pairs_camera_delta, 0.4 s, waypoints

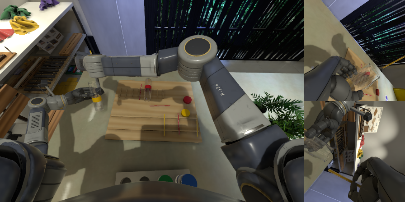R -287 -186 580, 1 -40 92, -100 -1 1, 0, tips 18 36 107, 19 52 107, 7 45 63, -10 43 56, -22 42 51. L -318 -47 646, 100 -2 4, 5 46 -88, 41, tips 15 -18 124, 22 -74 125, 4 -74 126, -13 -75 121, -27 -70 109. Base. Head 0 57. Camera 668, 0 -54 -84

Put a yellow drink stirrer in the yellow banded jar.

R: position x=-31 y=+7 z=+4 rotation rx=+0.3 ry=-0.8 rz=-1.2 thumb thumb_x=+1 thumb_y=+6 thumb_z=-3 index index_x=+1 index_y=-4 index_z=-2 middle middle_x=+0 middle_y=+0 middle_z=+0 ring ring_x=+0 ring_y=+0 ring_z=+0 little little_x=+1 little_y=+0 little_z=+1 | L: position x=-1 y=+0 z=+0 grip=-15 thumb thumb_x=+2 thumb_y=-38 thumb_z=-13 index index_x=-1 index_y=+21 index_z=-5 middle middle_x=+1 middle_y=+13 middle_z=-4 ring ring_x=+1 ring_y=+5 ring_z=-1 little little_x=+0 little_y=+1 little_z=+0 | base forward=+0 left=+0 turn_left=+0.0 | head pan=+0.0 tilt=-0.1
